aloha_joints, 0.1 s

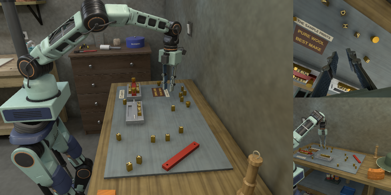R joints 20 53 49 70 -39 76 -17, 622 57 90, -5 -3 -100, 71 -71 -1, 28. Torso joints 416. Base. Camera 460 -929 517, 5 90 -44, 100 -7 -3
[0.345, 0.928, 0.852, 1.229, -0.686, 1.324, -0.294, 0.20, 0.416, 0.000, 0.000, 0.000]

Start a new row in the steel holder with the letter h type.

[0.229, 1.031, 0.805, 0.993, -0.686, 1.365, -0.108, 0.20, 0.416, 0.000, 0.000, 0.000]
